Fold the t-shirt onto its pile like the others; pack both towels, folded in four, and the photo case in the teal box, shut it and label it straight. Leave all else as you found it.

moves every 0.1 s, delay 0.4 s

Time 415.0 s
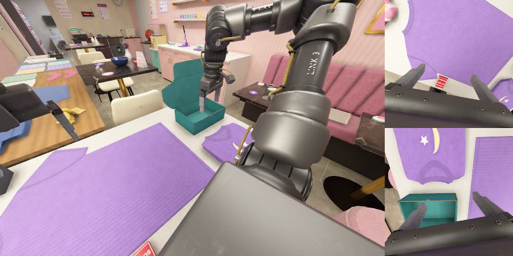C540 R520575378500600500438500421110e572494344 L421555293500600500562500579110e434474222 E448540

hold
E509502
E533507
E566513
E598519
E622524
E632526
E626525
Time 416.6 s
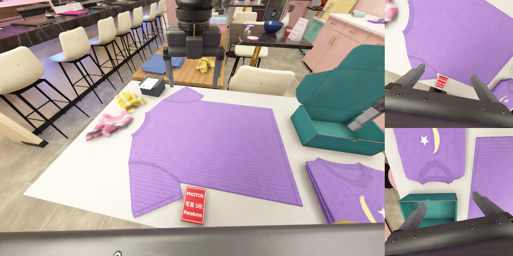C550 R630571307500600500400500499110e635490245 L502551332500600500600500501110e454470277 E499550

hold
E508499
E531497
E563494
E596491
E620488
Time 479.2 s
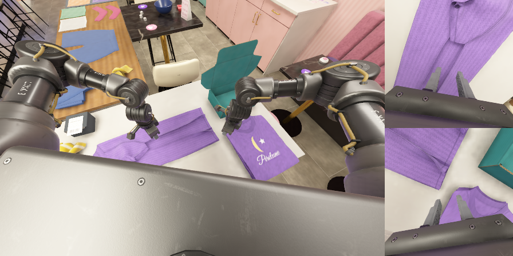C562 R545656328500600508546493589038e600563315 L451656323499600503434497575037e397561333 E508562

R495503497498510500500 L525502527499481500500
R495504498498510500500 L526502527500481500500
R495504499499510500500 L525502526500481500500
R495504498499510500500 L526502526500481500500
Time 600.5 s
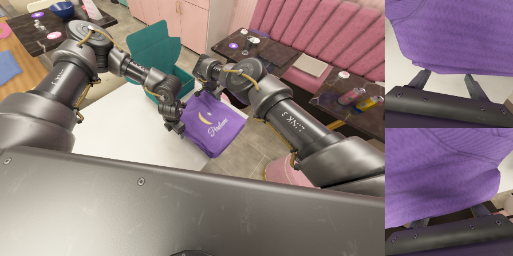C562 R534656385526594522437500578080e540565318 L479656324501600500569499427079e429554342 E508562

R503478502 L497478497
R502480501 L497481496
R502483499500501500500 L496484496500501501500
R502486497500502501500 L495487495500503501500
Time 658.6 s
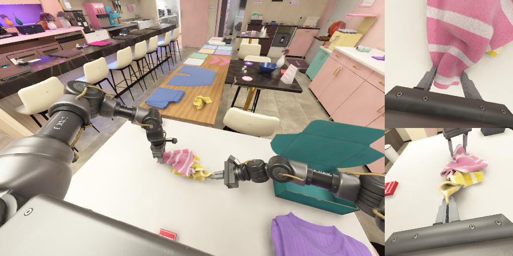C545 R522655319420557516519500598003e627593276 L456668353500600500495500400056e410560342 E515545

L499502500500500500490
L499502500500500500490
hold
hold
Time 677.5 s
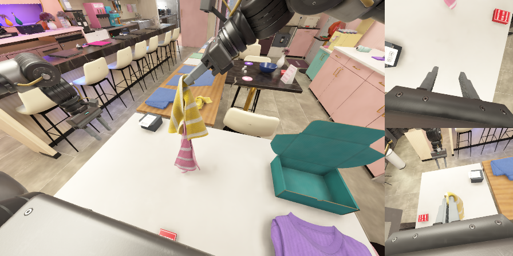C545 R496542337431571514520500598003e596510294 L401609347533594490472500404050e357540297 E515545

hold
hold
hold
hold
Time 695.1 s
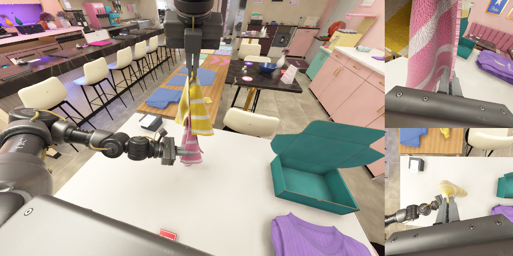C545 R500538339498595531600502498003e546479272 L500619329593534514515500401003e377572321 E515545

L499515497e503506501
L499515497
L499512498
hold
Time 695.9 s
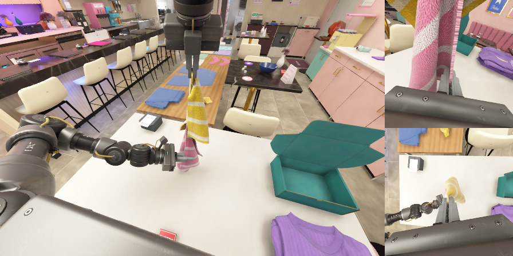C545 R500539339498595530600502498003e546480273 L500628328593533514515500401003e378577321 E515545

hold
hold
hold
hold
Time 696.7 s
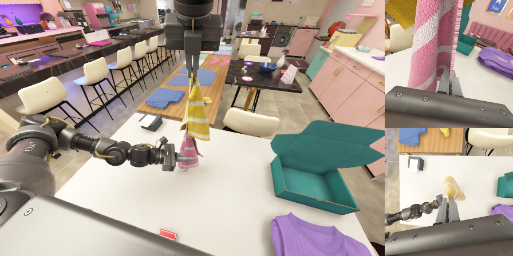C545 R500539339498595530600502498003e546480273 L500628328593533514515500401003e378577321 E515545

L498517496
L498518496
L499516497
R501493501502501501500
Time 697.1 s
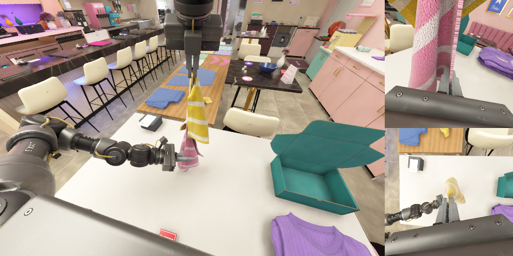C545 R500539339498595530600502498003e546480273 L500629328593533515515500401003e378577321 E515545

hold
L498509497
hold
hold
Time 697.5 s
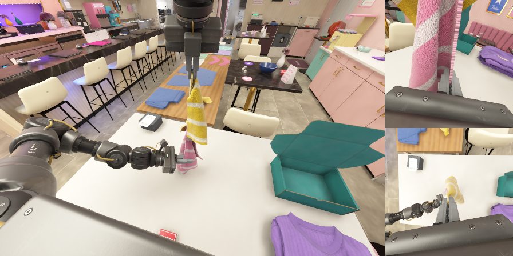C545 R500540339499596529600502499003e546480273 L500632328593532515515500401003e379580320 E515545

hold
hold
hold
hold
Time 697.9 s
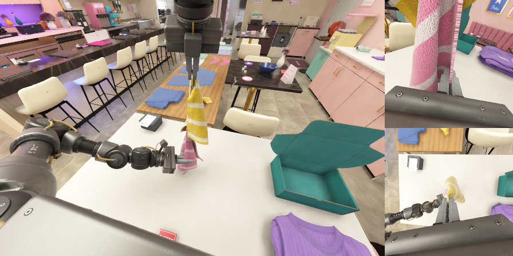C545 R500540339498596529600503498003e547480274 L500632328593533515515500401003e379580320 E515545

hold
hold
L498513497
L498517497
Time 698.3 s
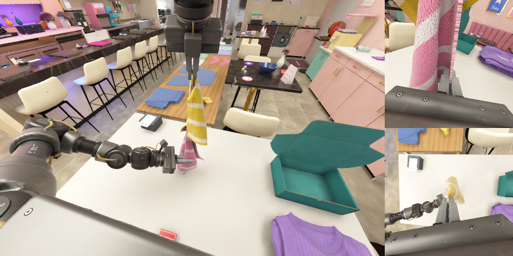C545 R500540339498596529600503498003e547480274 L500632328593533515515500401003e379580320 E515545

L498519496
L498519496
L497517496
L497515496
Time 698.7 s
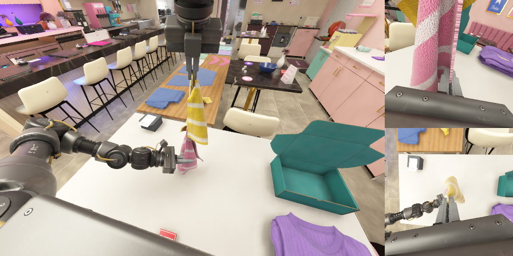C545 R500540339498596529600503498003e547480274 L500632328593532515515500401003e379580320 E515545

hold
hold
R501487501
hold
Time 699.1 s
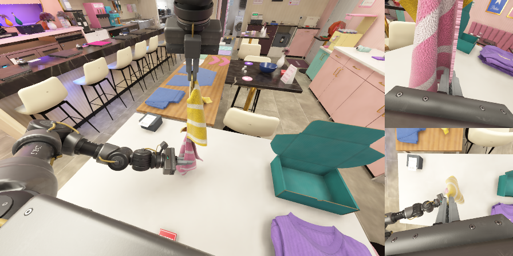C545 R500541339498596528600502498003e547481274 L500635328594532515516500401003e379582320 E515545

L498513496
hold
hold
hold
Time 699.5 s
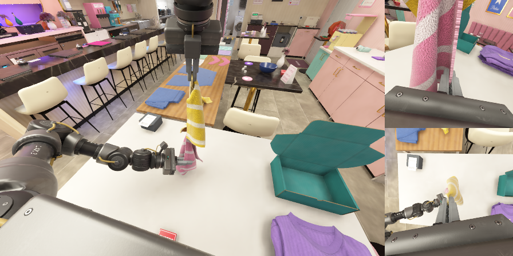C545 R500541339498596528600502498003e546481274 L500635328594532515516500401003e379582320 E515545

hold
hold
hold
hold
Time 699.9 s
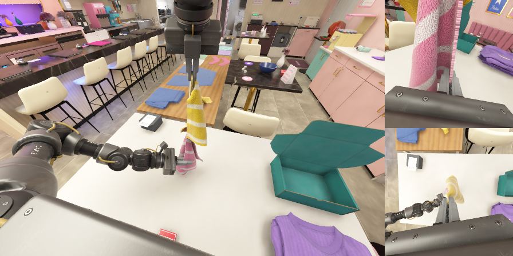C545 R500541339498596528600502498003e546481274 L500635328594532515516500401003e379582320 E515545

hold
hold
hold
hold
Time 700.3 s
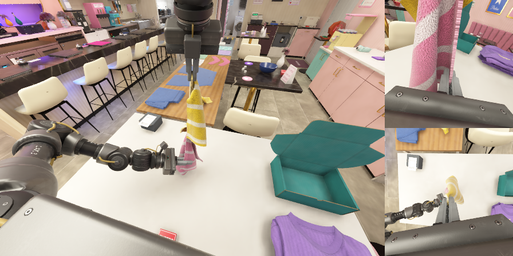C545 R500541339498596528600502498003e546481274 L500635328594532515516500401003e379582320 E515545

L497518496
L497522495
L497525494
L497525494
L497523494
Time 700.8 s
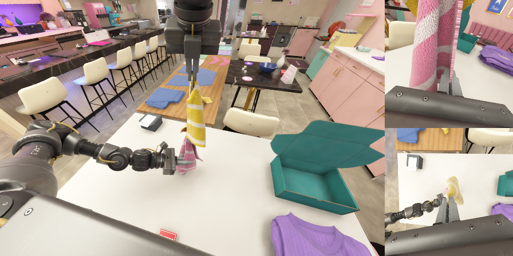C545 R500541339498596528600502498003e546481274 L500635328594532515516500401003e379582320 E515545

hold
hold
hold
hold
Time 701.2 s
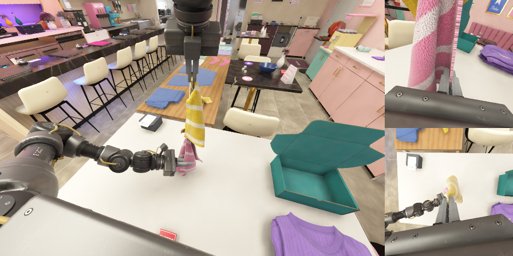C545 R500541338498596527600502498003e546481274 L500638327594531515516500401003e380584319 E515545

hold
hold
hold
hold
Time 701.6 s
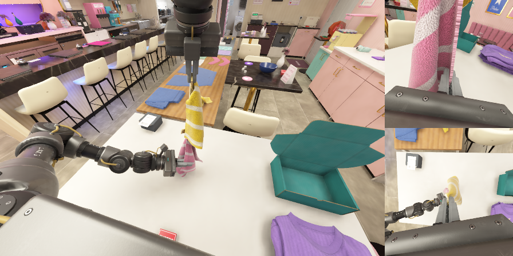C545 R500542338498596527600502498003e546481274 L500638327594531515516500401003e380585319 E515545

hold
hold
hold
L496522494
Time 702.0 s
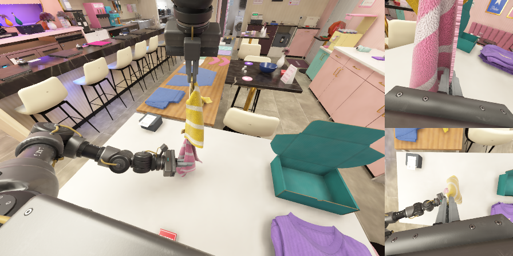C545 R500542338498596527600502498003e546481274 L500638327594531515516500401003e380585319 E515545

L496526494
L496529493
L496529493
L496527493e505507501
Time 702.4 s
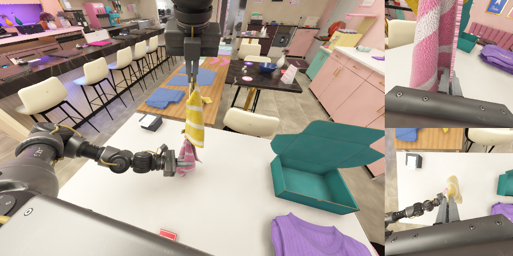C545 R500542338498596527600502498003e546481274 L500638327594531515516500401003e380585319 E515545

hold
hold
hold
hold
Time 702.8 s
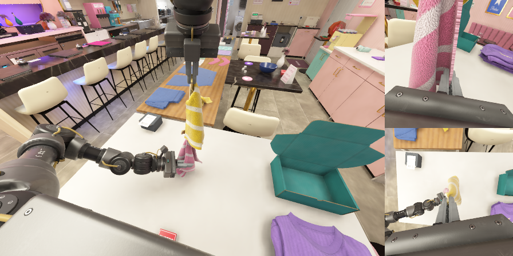C545 R500543338499597526600502498003e546481275 L500640327594530515516500401003e380586319 E515545

hold
hold
hold
hold
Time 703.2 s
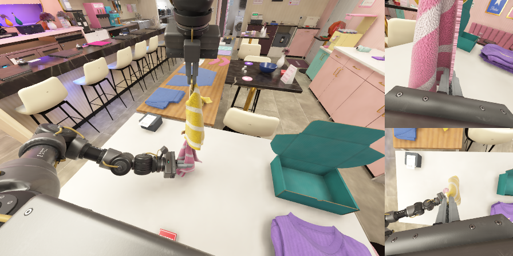C545 R500543338499597526600502498003e546481275 L500641327594530515516500401003e381586319 E515545

hold
hold
R502479503 L497508495
R502480503 L498493496
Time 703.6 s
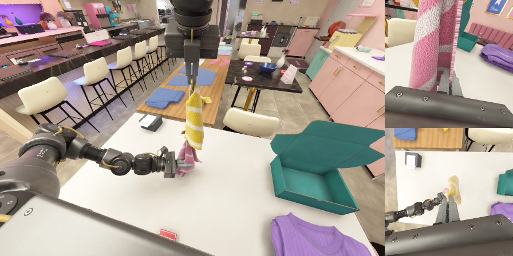C545 R500543338499597526600502498003e546481275 L500641327594530515516500401003e381586319 E515545

R502481502 L499483498
R501486501 L501478500
R501491501 L501474501e497479505
R500496500 L501472503
R500500500 L502471503
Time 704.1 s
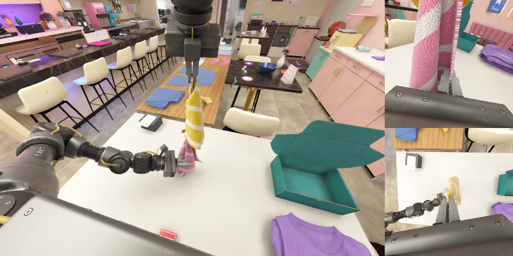C545 R500542339498596527600502498003e547481274 L500638327594531515516500401003e380584319 E515545

R500502499 L502471504
R500504499 L502473504
R500505499 L501476504
R501505499500499500500 L501479504
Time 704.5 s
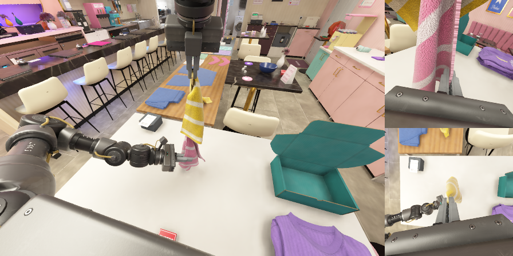C545 R500539339498595531600503498003e547480273 L500627328593534515516500401003e378576321 E515545

R501504500 L500480503
R502504499500498500500 L500480503500501501500
R502505499500498501500 L499481504501501502500
R503505498500497501500 L498482504501500503500
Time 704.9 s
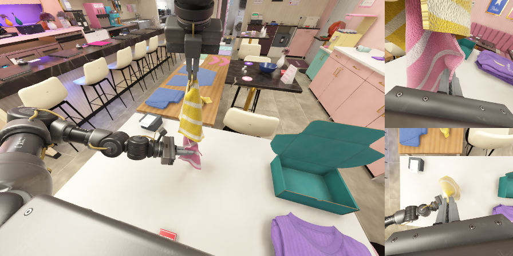C545 R500540339498595531600503498003e548480274 L500616330593534514515500401003e377570322 E515545

R504506499500496502500 L498483504500500503500
R504505499500496502500 L497483504500501503500e500478501
R505506498500495502500 L496483505500501504500e500478500
R505506498500494502500 L496483505500501504500
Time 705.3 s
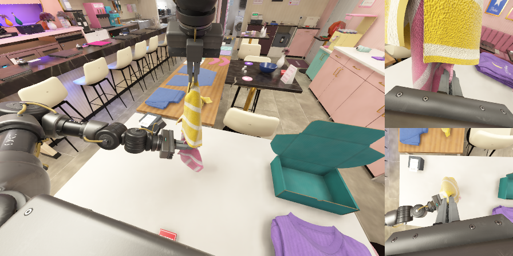C545 R500542339497595531600503500003e551480275 L500608331593535514515500401003e376564322 E515545

R505506498500494502500 L495484505500501504500
R506507498500493502500 L494485505501501505500
R507507497500493503500 L493485505501501506500
R507507498501492503500e524502502 L493485505500501506500
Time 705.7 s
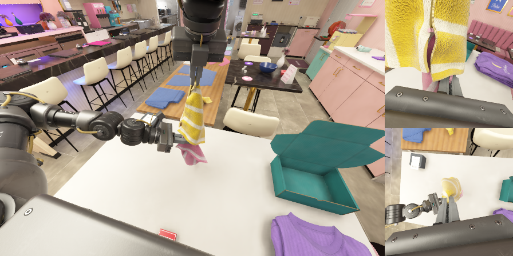C545 R502544338493595531600505506003e556481276 L499601333591539513514501401003e375556322 E515545

R508508497501491503500e524502502 L493485505500502506500
R508508497501490504500 L492486505501502507500
R509508497501490504500 L490486505501502507500
R509508497502490504500 L490487506500502508500
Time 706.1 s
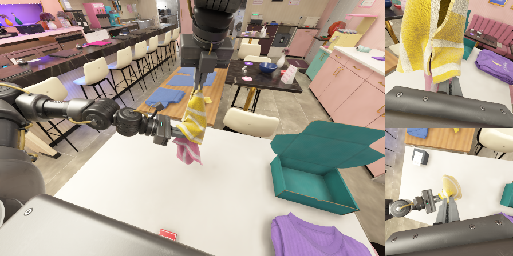C545 R504547338487595530599508515003e564482278 L496595335588545513513503401003e374549320 E515545

R510509496502489504500 L489488506500502508500
R510509496503489505500 L489488505500502508500
R511509496503489505500 L488489505501502509500
R511509496503488505500 L488490506501503509500
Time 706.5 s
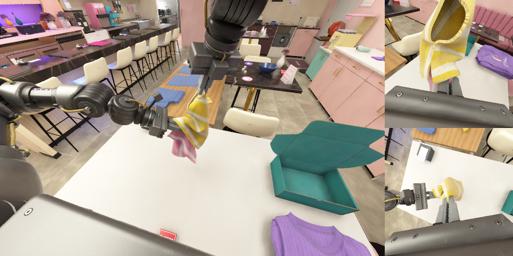C545 R507551337479593529595513527003e574484279 L493590337584553511510505401003e373542319 E515545

R511510497504487505500 L487490506500503509500
R512510497505487505500 L486491506500503510500
R512511496505487505500 L485491506500503510500e506481498
R513510495505487505500 L486492506500503510500e506480498
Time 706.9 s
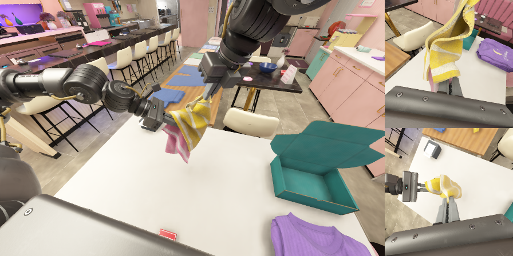C545 R511554335469591529589517542003e586488280 L488585339578562509507506400003e373536318 E515545

R513511495506486506500 L485493506500504511500
R514510495507486506500 L484494505500504511500
R514511495507486506500 L483494506499504511500
R515511495508486507500 L482495506499504512500
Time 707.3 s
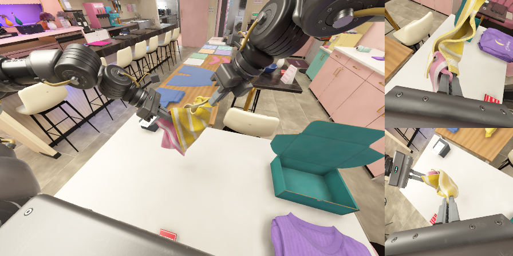C545 R516558334458586528579519558003e599494281 L483582342570572506502507400003e375529317 E515545

R515511495509486507500 L481496506499505512500
R516512495510486507500 L481496506500505512500
R516512495510486507500e529525489 L481497506499505512500
R516512495510487507500 L479498506499505513500
